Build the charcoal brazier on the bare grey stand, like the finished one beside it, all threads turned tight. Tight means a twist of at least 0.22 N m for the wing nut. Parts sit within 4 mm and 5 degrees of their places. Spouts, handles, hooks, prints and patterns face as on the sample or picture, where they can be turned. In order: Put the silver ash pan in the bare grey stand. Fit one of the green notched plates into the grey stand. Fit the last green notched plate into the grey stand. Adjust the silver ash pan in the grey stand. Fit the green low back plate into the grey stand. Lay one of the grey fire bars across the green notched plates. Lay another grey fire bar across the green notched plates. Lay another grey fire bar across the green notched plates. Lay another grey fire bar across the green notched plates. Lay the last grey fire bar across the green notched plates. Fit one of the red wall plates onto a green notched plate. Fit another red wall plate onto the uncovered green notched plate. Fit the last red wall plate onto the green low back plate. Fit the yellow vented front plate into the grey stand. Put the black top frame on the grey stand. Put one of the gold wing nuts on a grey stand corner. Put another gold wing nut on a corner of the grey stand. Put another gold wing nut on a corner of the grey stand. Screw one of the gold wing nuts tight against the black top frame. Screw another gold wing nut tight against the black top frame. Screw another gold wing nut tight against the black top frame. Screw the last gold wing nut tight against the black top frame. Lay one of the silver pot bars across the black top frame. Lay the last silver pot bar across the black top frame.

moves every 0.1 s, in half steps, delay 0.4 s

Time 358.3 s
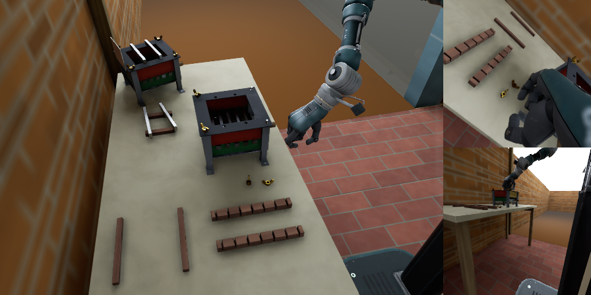C543 R552663416498600499404498472014t517526607i517568608m506543574r490540566l478539560e604569488

R478530494500538500500
R478530494502538500500
R478530494502538500500e465528461
R478530494500538500500
R478530494500538500500
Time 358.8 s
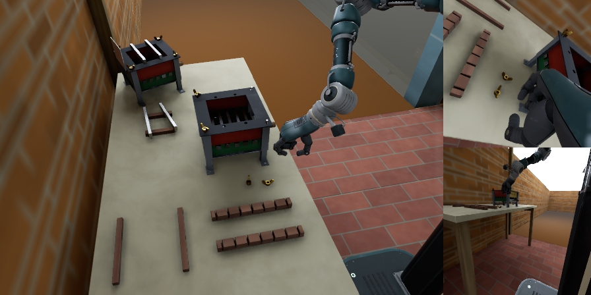C543 R545671415499600500400499508014t517526607i517568608m506543574r490540566l478539560e593577480

R480530494500538498500
R478530494500538500500
R478530494500540500500
R478530494500540500500
R478530496502538500500e479526456
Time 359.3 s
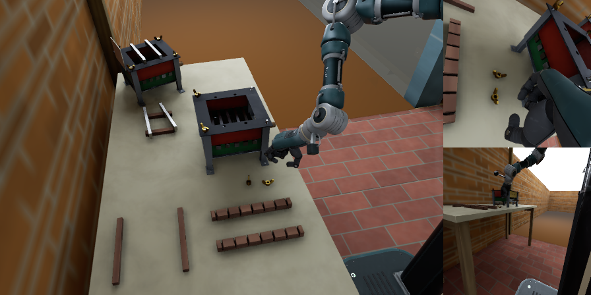C543 R539680414499600500410499543014t517526607i517568608m506543574r490540566l478539560e585586470

R480528496502534500500e481522456
R484520495500528500500
R490514495500520500500
R496506500500510500500
hold
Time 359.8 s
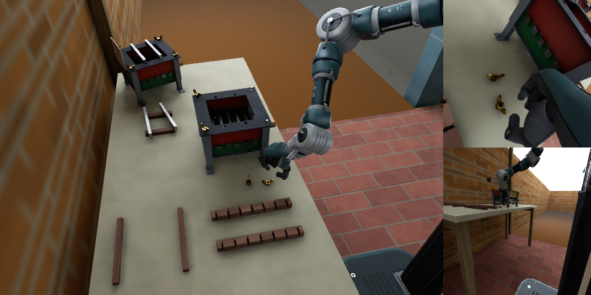C543 R532688413500600500431499572014t517526607i517568608m506543574r490540566l478539560e580595458

hold
hold
hold
hold
R500498498
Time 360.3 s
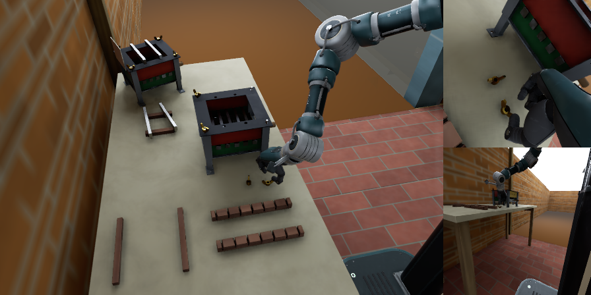C543 R530691412500600500440500580014t517526607i517568608m506543574r490540566l478539560e578598453

R498498500
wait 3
R504508494
R505518492
R503528492
R502532496
R502532498
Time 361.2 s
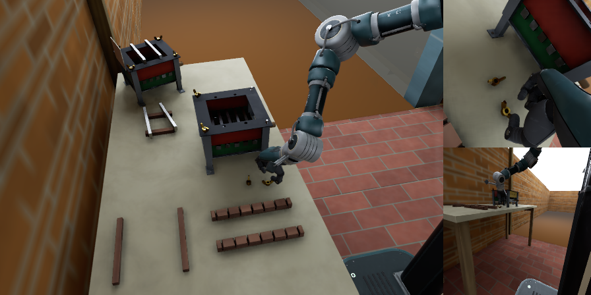C543 R530691412500600500440500580014t517526607i517568608m506543574r490540566l478539560e578598453

R502526498
R504516498
hold
hold
Rt500504500i500497501
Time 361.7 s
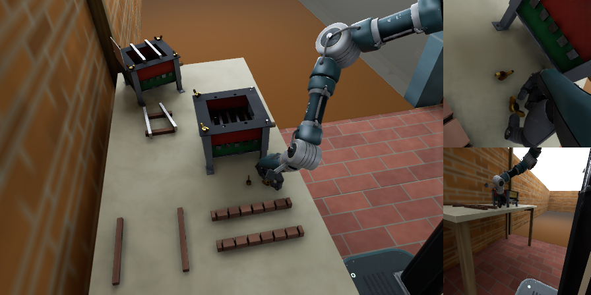C543 R530698412500600500440500580014t517526607i517568608m506543574r490540566l478539560e579602450

Rt500505500i500495501
R504500496
Ri500495500
Rt500502500i500495500
Ri500495500
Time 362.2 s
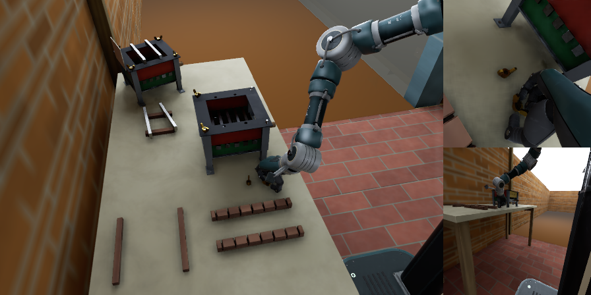C543 R530700412500600500440500580013t517527607i517567607m506543574r490540566l478539560e579603449

Rt500502500i500495501
Rt500499499i500499500
Rt500501499i500499499m500500497r500500498l501501498
Rt501502498i501498498r500500497
Rt501503499m500500497l501500497
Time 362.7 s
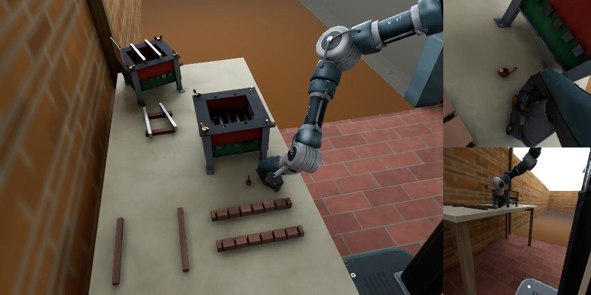C543 R530700411500600500440500580005t517532607i518560608m506543574r490540566l478539560e579603449

Rm500500497r500500497l500500498
Ri500498500l500500498
Rm500500498r500501498
Rl500501499
hold
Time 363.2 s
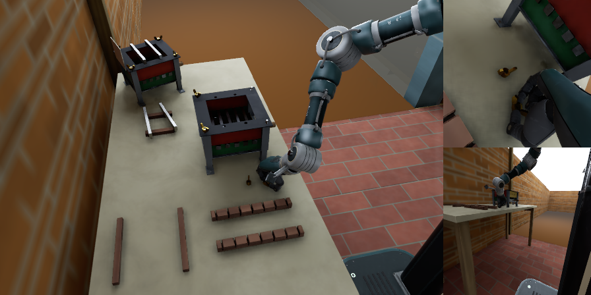C543 R530700411500600500440500580003t518533606i519559607m506543572r490540564l479539558e579603449

hold
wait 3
R502478500e493484509
R502450502
R499420510500496500500
R501402516500490500500
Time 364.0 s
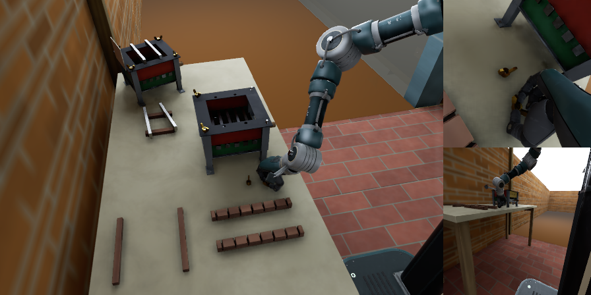C543 R530700411500600500440500580003t518533606i518559607m506543569r490541561l478540555e579603449

R499392518500488500500e504438554
R499390518502488500500e506436551
R498392522500486500500e514436553
R498396528500482500500
R497412542500474498500
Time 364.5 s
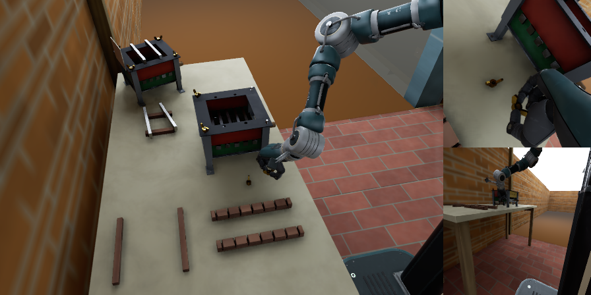C543 R530685413500600500437500578003t518533606i518559608m506543569r490541561l478540555e579595457

R494432552500466498500
R493454558500462500500i500496499r500500499
R493468560500462500500
R493478560500462500500
R493484558500462502500
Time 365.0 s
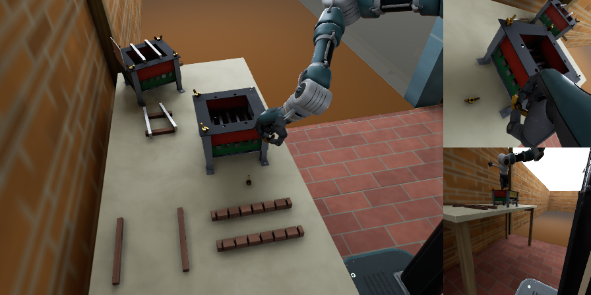C543 R529658421500600500425500566003t518533606i518559608m506543569r490541561l478540555e584578472

R493492560500462502500
R493496560500462500500
R493498560500462500500
R493500560500460500500
R495500558500460500500
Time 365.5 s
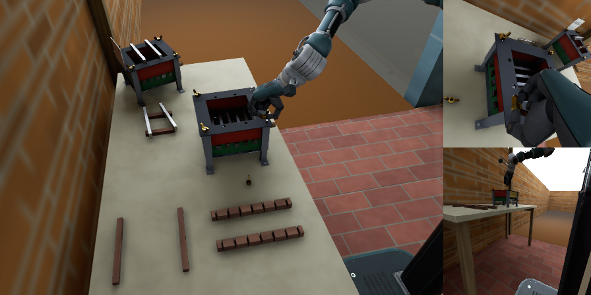C543 R526649437500600500407500536003t518533606i518559608m506543569r490541560l478540555e600569486

R495500558500462500500
R493500558500464500500
R494500556500464500500
R494500552500466500500
R496500552500466500500
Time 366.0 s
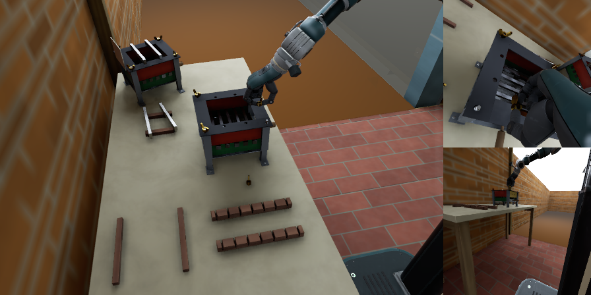C543 R524649454501600501400501501003t518533606i518559608m506543569r490541560l478540555e612564492

R496498552500464500500
R496498552500464500500
R494500552500464502500
R494502552500462502500
R494504548500466502500e465512485
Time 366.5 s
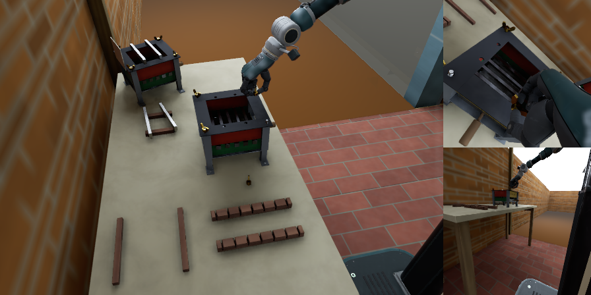C543 R522650470501600501405502469003t518533606i518559608m506543569r490541560l478540555e615563494

R497510534500474500500
R498508520500484500500
R504506506500492500500
R504498500
hold
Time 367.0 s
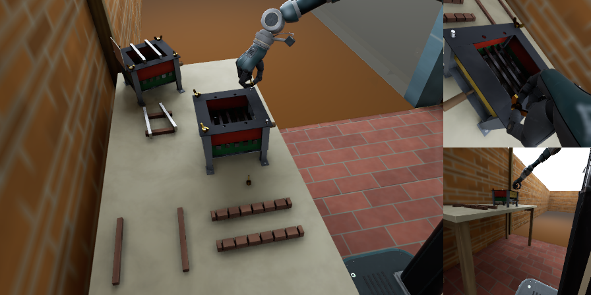C543 R520651485501600501420501441003t518533606i518559608m506543569r490541560l478540555e610565491

hold
hold
R502500498498502502500
R502502498496504504500
R504502498494506504500
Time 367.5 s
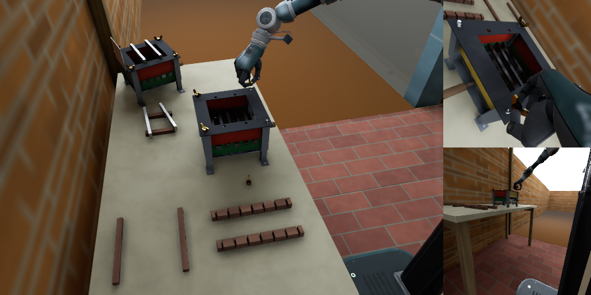C543 R519652488501600501424501434003t518533606i518559608m506543569r490541560l478540555e607567490

R504502498494506504500
R504502498494506504500
R504502498494506504500
R502502498494504505500
R502502498494504505500
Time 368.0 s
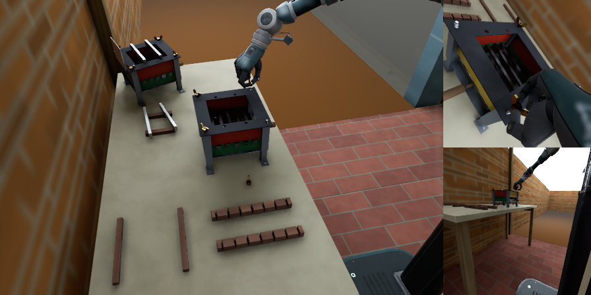C543 R519653488499600498423498436003t518533606i518559608m506543569r490541560l478540555e607567490

R504510498496504504500
R504516498
R502518496
R502520496e491524493
hold
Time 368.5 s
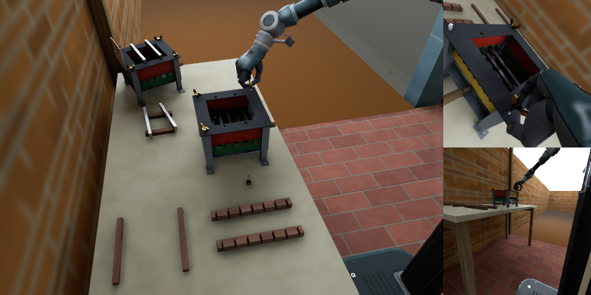C543 R519654488495600492420491440003t518533606i518559608m506543569r490541560l478540555e608568490

hold
R502502494t499501501i500499499
hold
Rt500501501
hold
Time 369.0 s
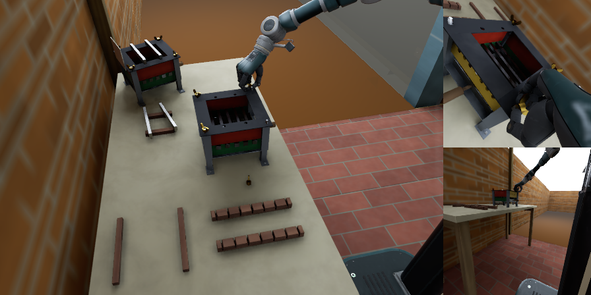C543 R519658488494599491420490442001t518534605i519557608m506543569r490541560l478540555e608571490

Ri500499500
hold
hold
hold
hold
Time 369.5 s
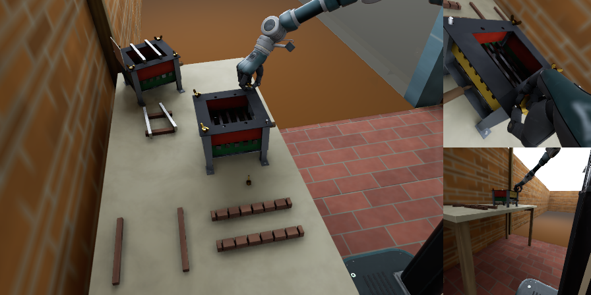C543 R519658488494599491419490442000t518535605i519556607m506543568r490541560l478540555e608571490

R500492494
R500482494
R500474496498500500500
R502472496
R502480494
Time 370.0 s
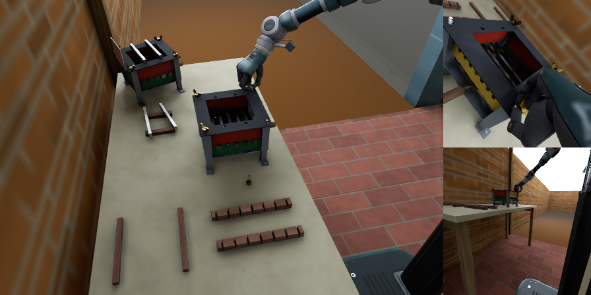C543 R519658488494599491420490442000t518535605i519556607m506543568r490541560l478540555e608571490

Rt500502499i500498499
hold
Rt500504501i501496501m500500506r500499506l500499504
Ri500497501
Rt500503501i500497501
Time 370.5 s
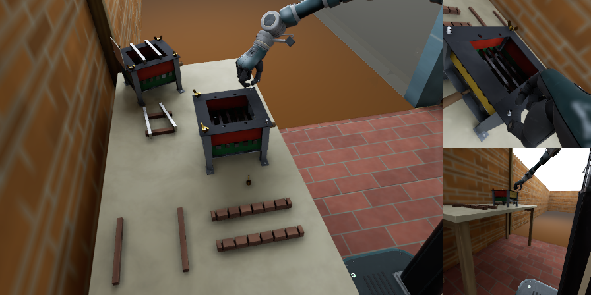C543 R519653487494599490420489441000t518535606i519556607m506543568r490541560l478540555e609569491

Rt500504500
Rt500500499i500499499
Rt500502498i501497498m500500499r500500498l501500499
Rt500502498m500500497r500500497l501500498
Rr500500497l501500497
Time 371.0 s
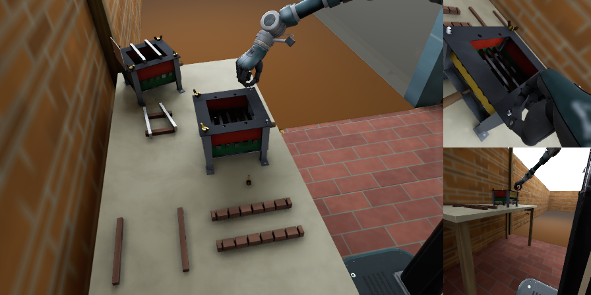C543 R519653487494599490420489442000t518539607i519552608m506543574r490540566l478539559e609569491

Rm500500497r500500497
Rm500500497r500501498l500501498
Rr500501498
hold
hold
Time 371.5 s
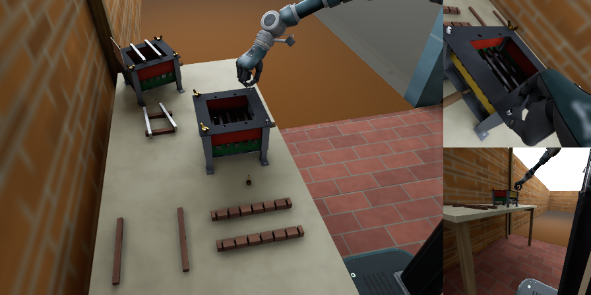C543 R519653487494599490420489442000t518540606i520551608m507543571r490540563l479539557e610569491

hold
Rm500501499
hold
hold
hold
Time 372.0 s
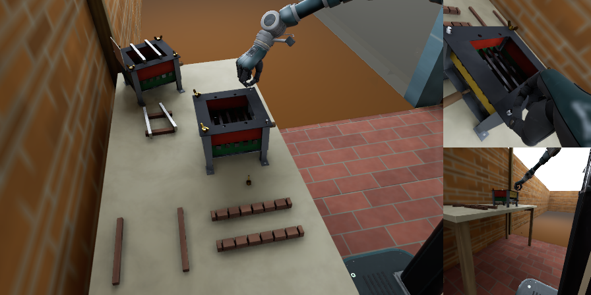C543 R519653487494599490420489442000t518540606i520551608m507543569r490541561l479540555e610569491

hold
hold
hold
hold
hold
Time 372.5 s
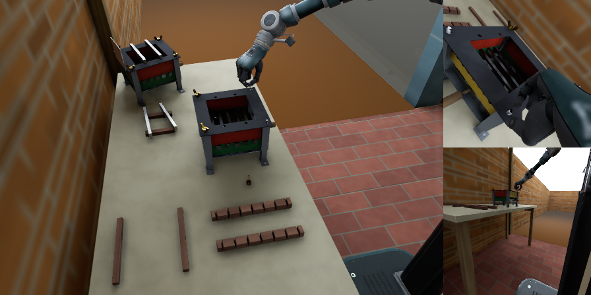C543 R519653487494599490420489442000t518540606i520551608m507544568r490541561l479540555e610569491

hold
hold
hold
R503480488
R502464472502502500500t500499500i500501500m500499501
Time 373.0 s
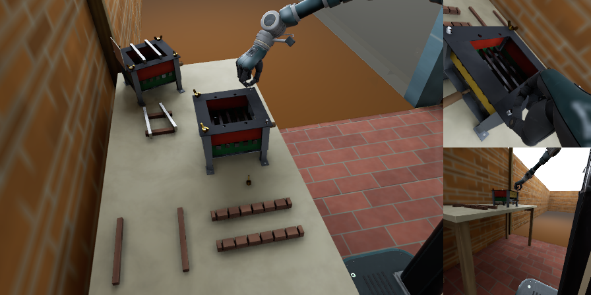C543 R519653487494599490420489442000t518540606i520551608m507544568r490541561l479540555e610569491

R499472440506504500500t500493501i499509500m500499504r500500502l500499502
R498492406510506501500t500488502i498515500m500500506r500499503l500499504
R495502389512508501500t500488501i498514500l500499504
R495502387510508503500r500500502
R497500391510508503500t500497499r500500502
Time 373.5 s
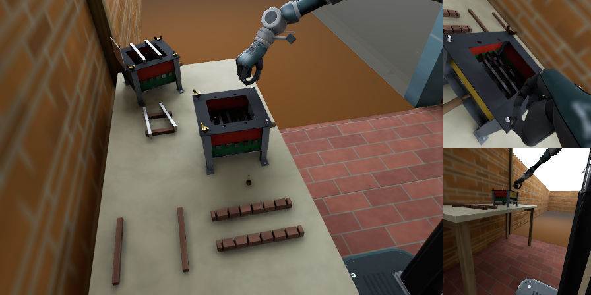C543 R519649484494599491419490442000t517539606i520552608m507544569r490541561l479540555e611567492

R498500398510508501500e471496490
R496502399510508501500
R496502397510506501500
R496510395510508501500
R496522395510508503500
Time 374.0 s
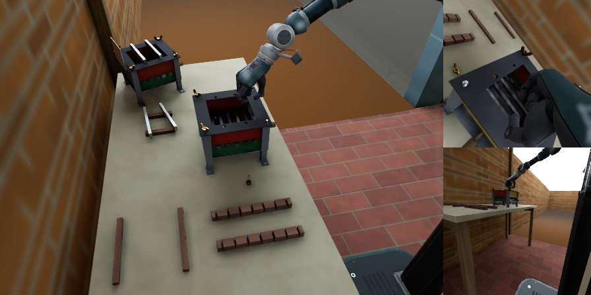C543 R517649456493600501415494447014t517526607i518568608m507544574r491540565l479539559e611565492

R496542401508508503500
R497564417508506501500
R499584438506504500500
R499598458504504500500
R502604474e473558456
